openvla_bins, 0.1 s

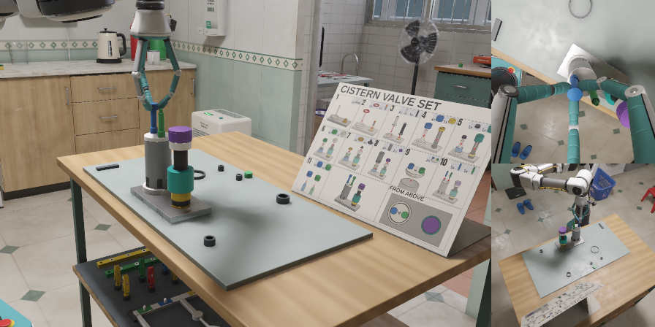R -207 -131 1076, -3 95 31, 59 26 -76, 14, tips 0 -10 198, 12 7 199, -13 9 199. Base. Camera 1240, 3 -95 -31

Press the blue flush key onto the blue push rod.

128 126 127 128 128 128 16 128 128 128 128 129 128 128 128 128 128 128 128
